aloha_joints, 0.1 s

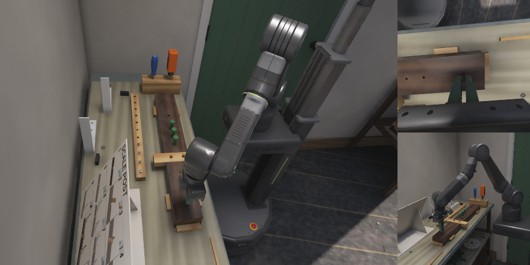R joints -51 48 80 0 52 51, 447 380 103, 0 0 -100, 0 100 0, 7. Torso joints 522. Base. Camera 645 829 871, -27 -67 -69, -96 21 17
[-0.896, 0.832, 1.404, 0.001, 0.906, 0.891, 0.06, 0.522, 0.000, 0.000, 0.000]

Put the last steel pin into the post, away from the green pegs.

[-0.895, 0.836, 1.405, 0.001, 0.902, 0.890, 0.00, 0.522, 0.000, 0.000, 0.000]
